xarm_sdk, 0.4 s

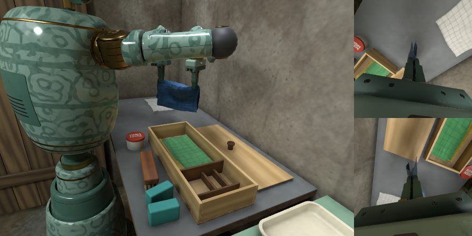R 440 -315 1035, 0 0 -100, -100 -1 0, 3. L 439 -119 1036, 0 0 -100, 100 3 0, 3. Base. Camera -382 -755 1263, 77 50 -39, 55 -83 3
right.set_servo_cartesian([440.0, -314.7, 1035.2, -179.9, 0.0, -89.3])
right.set_gripper_position(20)
left.set_servo_cartesian([439.2, -119.0, 1036.1, -180.0, 0.2, 91.5])
left.set_gripper_position(20)
base.move(0.0, 0.0, 0.0)

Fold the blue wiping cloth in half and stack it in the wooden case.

right.set_servo_cartesian([439.6, -314.6, 1035.5, -179.8, -0.1, -89.3])
right.set_gripper_position(40)
left.set_servo_cartesian([438.7, -118.8, 1036.3, -180.1, 0.2, 91.4])
left.set_gripper_position(40)
base.move(2.6, 2.3, -13.9)
